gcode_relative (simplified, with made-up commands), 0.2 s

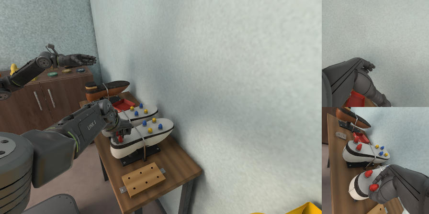R 432 -256 134, -2 -1 -100, 87 49 -2, 10, tips 11 24 104, 13 57 105, 6 37 53, -8 34 49, -18 33 44. L 496 202 301, 51 -85 -9, -86 -52 2, 81, tips 13 10 103, 18 -89 104, 3 -89 105, -11 -90 102, -24 -88 86. Base. Camera 238 -736 592, 53 66 -53, 79 -61 3

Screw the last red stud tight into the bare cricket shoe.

T1 G91 G1 X0.0 Y-0.6 Z-0.3 A0.1 B0.2 C20.6 S12.5
T1 M100 (middle) 0.1 -0.5 3.8
T1 M100 (ring) 0.0 0.0 0.9
T1 M100 (little) -0.2 0.1 1.1
